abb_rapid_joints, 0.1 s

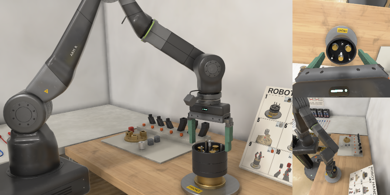R joints 42 43 82 0 55 -43, 405 -403 140, 0 0 -100, 0 100 0, 110. Torso joints 529. Base. Camera -393 -896 466, 72 67 -19, 67 -74 -4
MoveAbsJ [42.3,42.7,81.7,0.2,55.4,-42.5], vmax, fine, tool0;
g_MoveTo 110.0;
Set_torso [528.8];
Set_base [0.0,0.0,0.0];

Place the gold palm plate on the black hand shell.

MoveAbsJ [41.9,40.2,80.8,0.2,58.9,-42.1], vmax, fine, tool0;
Set_base [-0.1,-0.1,0.0];
